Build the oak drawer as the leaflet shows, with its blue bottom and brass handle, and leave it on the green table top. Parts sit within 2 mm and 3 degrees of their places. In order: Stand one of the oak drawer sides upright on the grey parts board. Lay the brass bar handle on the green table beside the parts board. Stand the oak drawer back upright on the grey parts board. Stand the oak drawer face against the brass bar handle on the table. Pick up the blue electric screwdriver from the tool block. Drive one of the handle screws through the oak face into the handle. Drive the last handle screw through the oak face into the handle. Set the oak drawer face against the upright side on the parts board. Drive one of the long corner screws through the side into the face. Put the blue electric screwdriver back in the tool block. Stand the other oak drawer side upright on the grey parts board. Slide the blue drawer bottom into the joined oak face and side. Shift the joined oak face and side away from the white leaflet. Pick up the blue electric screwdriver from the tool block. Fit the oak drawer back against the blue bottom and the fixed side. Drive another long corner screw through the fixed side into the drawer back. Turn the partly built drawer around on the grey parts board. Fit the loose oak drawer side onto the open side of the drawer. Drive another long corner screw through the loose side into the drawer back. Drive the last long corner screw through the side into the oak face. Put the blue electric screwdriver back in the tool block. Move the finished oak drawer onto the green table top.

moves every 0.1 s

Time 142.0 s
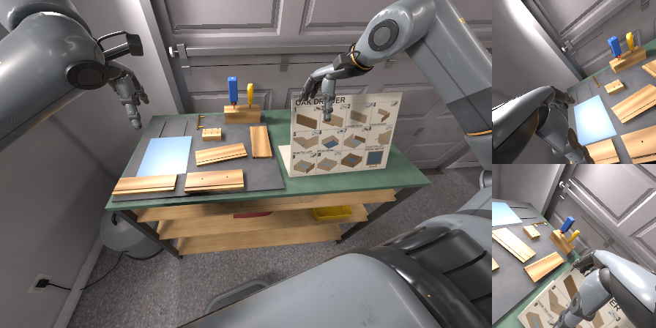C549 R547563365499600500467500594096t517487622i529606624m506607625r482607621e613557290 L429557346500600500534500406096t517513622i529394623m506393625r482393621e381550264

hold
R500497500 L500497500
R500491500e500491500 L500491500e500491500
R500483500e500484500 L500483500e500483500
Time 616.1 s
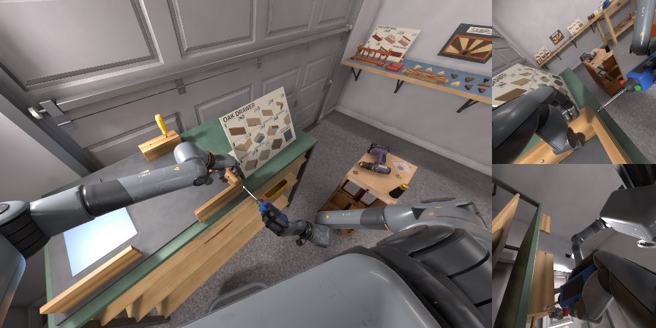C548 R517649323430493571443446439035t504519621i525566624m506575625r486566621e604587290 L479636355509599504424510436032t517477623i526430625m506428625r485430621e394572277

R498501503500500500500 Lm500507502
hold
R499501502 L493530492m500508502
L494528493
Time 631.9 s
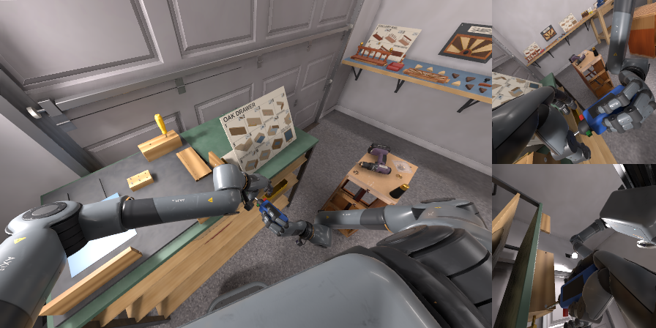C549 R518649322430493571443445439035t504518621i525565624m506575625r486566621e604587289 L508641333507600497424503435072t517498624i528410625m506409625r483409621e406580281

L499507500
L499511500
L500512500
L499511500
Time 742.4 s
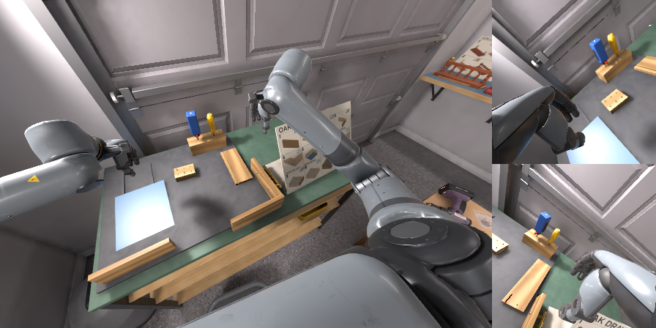C549 R509583373500600501467499594060t517509624i527585625m506585624r484586621e581589313 L406601337500600500533500406030t517476623i526430625m506430624r485430621e370544234

B499500423
L501499499 B500500427
B500500433
B500500440
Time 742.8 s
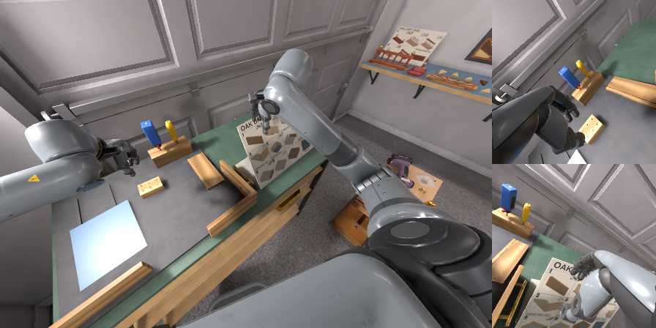C549 R509583373500600501467499594060t517509624i527585625m506585624r484586621e580589313 L405601337500600500533500406030t517476623i526430625m506430624r485430621e370544234

R498500500 B500500450
L499500499 B500500462
B499500475
R498499499 L498500498 B499500488
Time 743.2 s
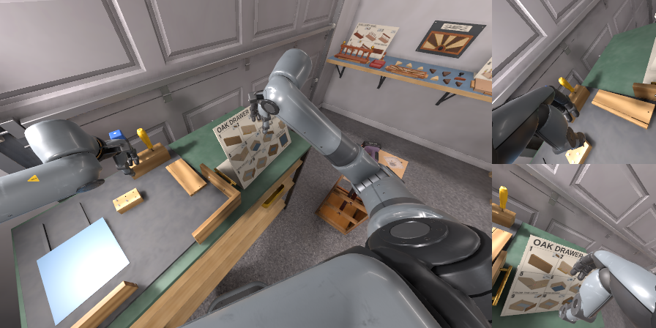C549 R509584373500600501467499594060t517509624i527585625m506585624r484586621e580589313 L405601337500600500533500406030t517476623i526430625m506430624r485430621e370544234

hold
hold
hold
hold
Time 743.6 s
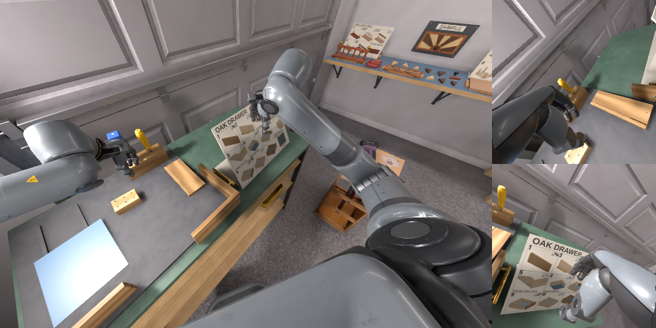C549 R509583373500600501467499594060t517509624i527585625m506585624r484586621e581589314 L405601337500600500533500406030t517476623i526430625m506430624r485430621e370544234

hold
hold
hold
hold
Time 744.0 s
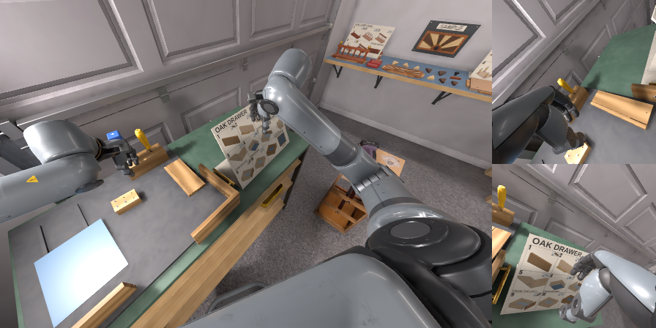C549 R509583373500600501467499594060t517509624i527585625m506585624r484586621e580589314 L405601337500600500533500406030t517476623i526430625m506430624r485430621e370544234

hold
L500503504499503500500t500501500i500498500m500499500r500499500
L501507508498507499500t500507500i501493500m500493500r499494500
L500512515497511499500t500512500i501488500m500488500r499488500
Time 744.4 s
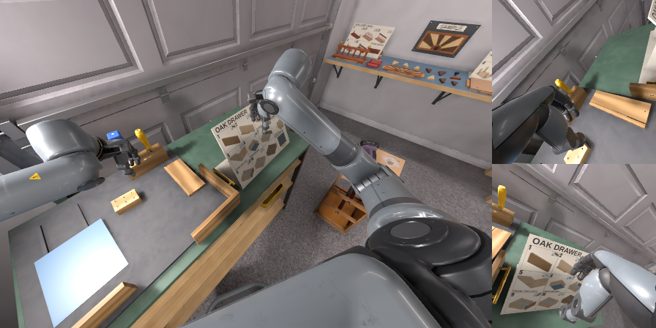C549 R509583373500600501467499594060t517509624i527585625m506585624r484586621e580589314 L405603339501600499529499404033t517478623i526428625m506428624r485428621e370545235

L501517521496516498500t500516500i501484500m500484500r499484500
L501521525495519497500t500518500i502483500m500483500r498483500
L502524526495521496500t500519500i502483500m500482500r498483500
L503524526497521496500t500518499i501486500m500482500r499486500
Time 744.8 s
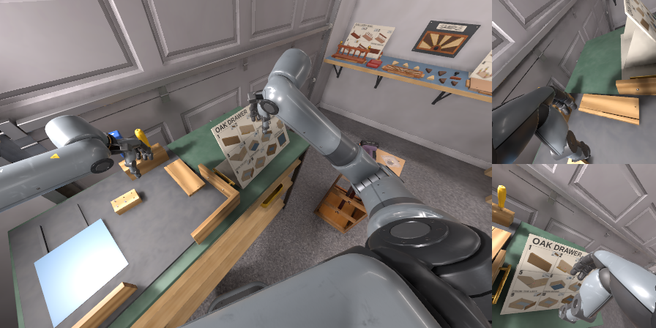C549 R509583373500600501467499594060t517509624i527585625m506585624r484586621e580589313 L406611348504599491502491400075t517499624i528407625m506407625r483407621e372550245

L504523526499520496500t500514498i501490499m500486500r499487500
L506523525501519496500i501493498r499491500
L507523524502519496500t500503499
L508524523503519497500
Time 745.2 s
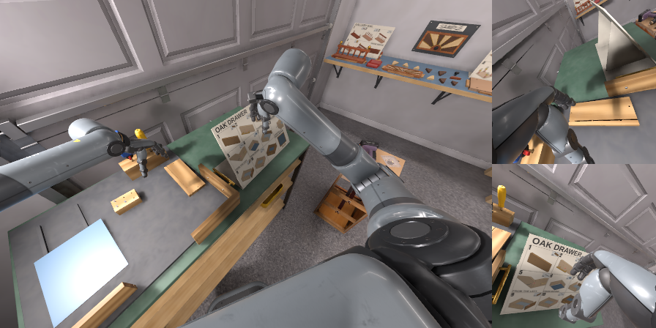C549 R509583373500600501467499594060t517509624i527585625m506585624r484586621e580589314 L408622359507599489472491404096t517512622i529399625m506393625r482394621e377556256

L509525523504519498500
L509526523505518498500
L510525522505517499500
L510525521505517499500
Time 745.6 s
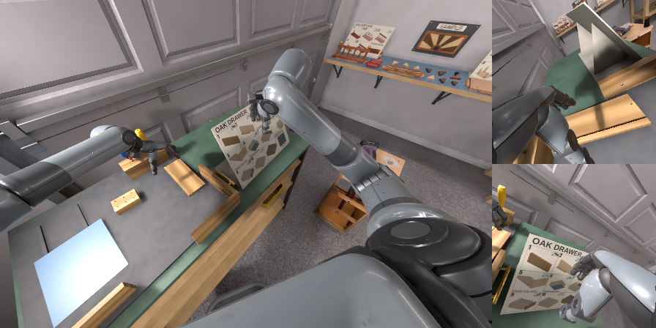C549 R509583373500600501467499594060t517509624i527585625m506585624r484586621e580589313 L412633369508599492447498415096t517513622i529399625m506393625r482393621e385566267

L510525519505515500500
L508524515504512500500
L506521511503508501500
L503516506502505501500
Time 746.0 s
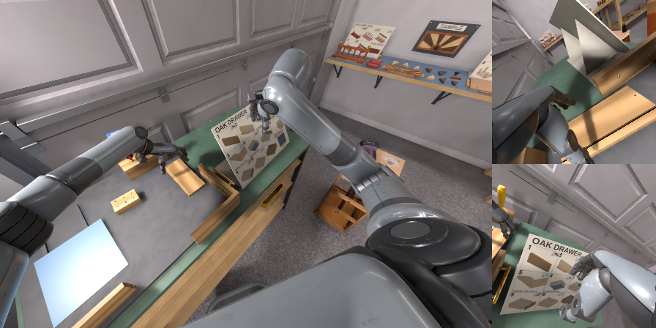C549 R509583373500600501467499594060t517509624i527585625m506585624r484586621e580589313 L415643376507600496433502426096t517513622i529399625m506393625r482393621e396573277

L501510502
L500504500
L499501500
hold
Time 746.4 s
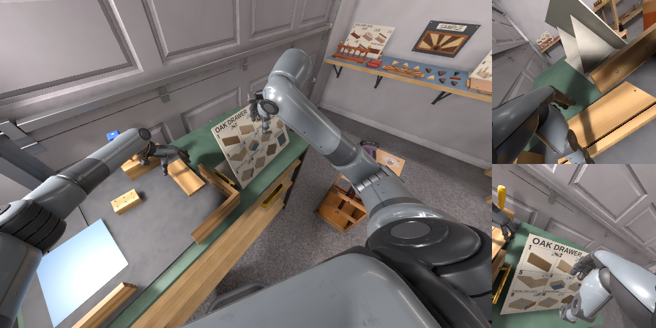C549 R509583373500600501467499594060t517509624i527585625m506585624r484586621e580589313 L416645377507600497431503427096t517513622i529399625m506393625r482393621e398574278

hold
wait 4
L500501499
L499503498
L498504497
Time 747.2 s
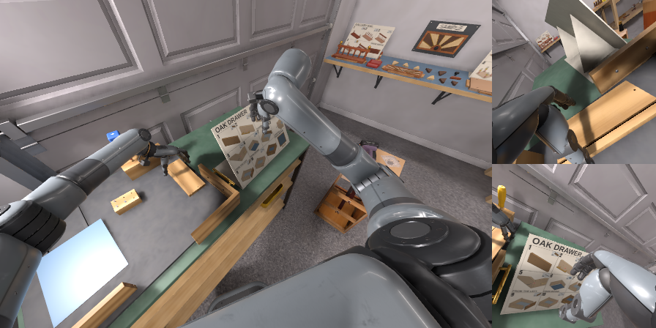C549 R509583373500600501467499594060t517509624i527585625m506585624r484586621e580589313 L416646376507600497431502427096t517513622i529399625m506393625r482393621e398574278

L497504497
L498504497
L499505498e500499500
L499505499
